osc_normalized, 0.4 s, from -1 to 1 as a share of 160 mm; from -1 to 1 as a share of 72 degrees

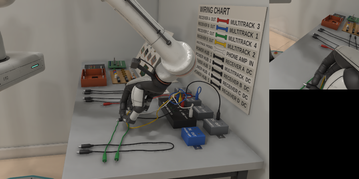R 554 22 40, -35 -23 -91, -50 86 -2, 0, tips 24 52 155, 26 78 157, 9 63 92, -14 59 82, -31 59 74. Base. Camera 748 -704 422, -20 92 -34, 98 21 0

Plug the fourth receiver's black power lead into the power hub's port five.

[-0.193, 0.126, 0.137, -0.056, -0.190, 0.008, 1.00, 0.000, 0.020, -0.006, 0.001, -0.018, -0.011, 0.000, 0.001, -0.009, -0.001, 0.008, -0.001, 0.000, 0.000, 0.000, 0.000, 0.000, 0.000]
